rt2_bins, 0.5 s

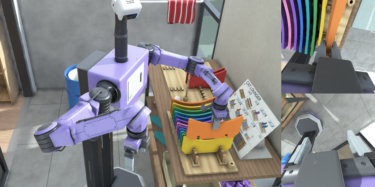R 329 -429 419, 0 0 -100, 0 -100 0, 94. L 543 74 254, 0 0 -100, 51 -86 0, 15. Base. Camera 618 -1103 1244, -31 75 -59, 91 41 4

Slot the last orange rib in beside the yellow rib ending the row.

0 128 128 128 128 128 128 0 127 128 75 128 128 128 238 128 128 128
